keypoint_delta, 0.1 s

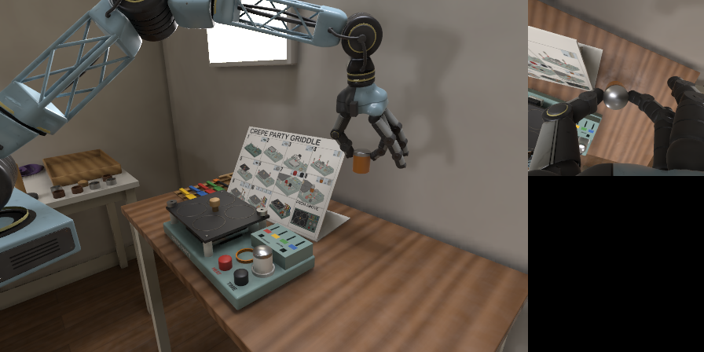R 245 217 761, 15 97 19, 85 -2 -53, 38, tips 0 -32 175, 30 94 176, 0 29 177, -30 98 175. Base. Camera 484, -1 34 94, 100 3 0

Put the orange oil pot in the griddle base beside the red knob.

R454500458507499491485500512t500513497i500500500m500480494 B500500500
